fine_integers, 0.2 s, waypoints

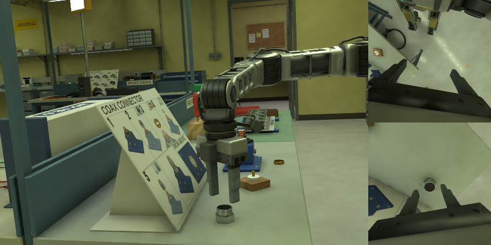R 568 -107 61, 0 0 -100, -21 98 0, 55. L 246 133 379, 0 0 -100, 0 100 0, 110. Camera 954 638 347, -38 -91 -15, -92 39 -7
56790,-10666,6123,3315,-31228,2,5491,24572,13298,37866,-28,31400,-18,11000

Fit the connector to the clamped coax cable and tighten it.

56900,-10592,4030,3477,-31214,-7,5491,24596,13287,37862,-47,31403,-19,11000
